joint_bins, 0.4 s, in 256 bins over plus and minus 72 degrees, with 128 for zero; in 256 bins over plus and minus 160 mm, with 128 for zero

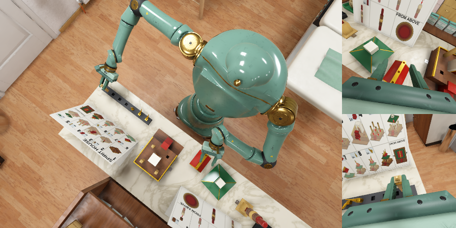R joints 78 98 -112 98 32 -2 -124, 418 -578 996, 79 0 -62, 0 -100 0, 15. L joints 36 33 -71 133 51 -145 -36, 394 164 1003, 70 25 -67, 34 -94 0, 58. Torso joints 426. Base. Camera 449 -44 2166, -12 -10 -99, -61 79 0

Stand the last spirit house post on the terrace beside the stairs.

148 126 117 158 114 90 162 0 128 128 128 128 128 128 128 133 128 128 128 128
